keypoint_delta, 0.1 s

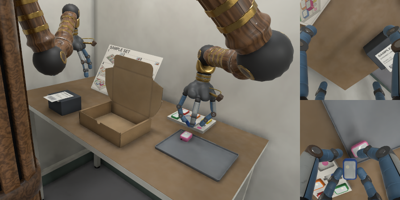R 228 442 874, -6 100 -7, -96 -4 28, 54, tips 0 -37 179, 36 0 178, 1 37 179, -38 -1 179. L -379 352 1181, 0 100 0, 79 0 -62, 195, tips 0 110 179, 110 0 179, 0 -110 179, -110 0 179. Base. Camera 1319, 3 38 92, 100 -9 0

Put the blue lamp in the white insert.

R500501521477498482516502500t500500500i500500500m496495498r505504498 L500500500500500500500500500 B500500500
